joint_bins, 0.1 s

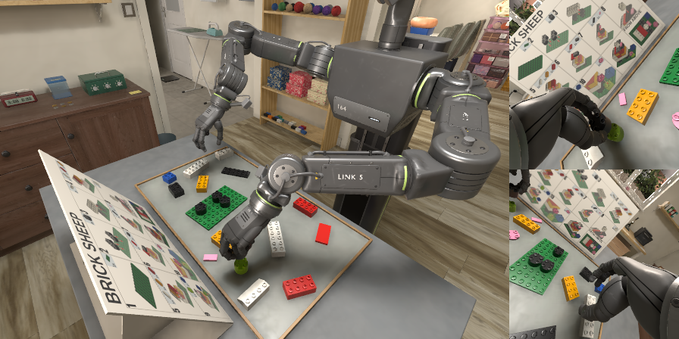R joints 114 57 -119 115 63 -58 68, 539 -227 139, 0 0 -100, 100 0 0, 40, tips 13 13 104, 20 66 106, 5 65 105, -9 34 56, -18 33 50. L joints 84 26 -91 73 60 -57 47, 671 95 79, 0 0 -100, -99 17 0, 24, tips 13 -20 104, 20 -58 105, 5 -56 105, -8 -34 49, -18 -33 45. Torso joints 715. Base. Camera 864 376 535, -52 -62 -59, -77 63 1

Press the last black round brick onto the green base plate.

128 128 128 128 128 128 128 126 128 128 128 128 128 128 128 128 128 128 128 128 128 128 128 126 116 128 122 122 124 138 30 128 128 128 128 128 128 128 128 128 128 128 128 128 128 128 128 128 128 128
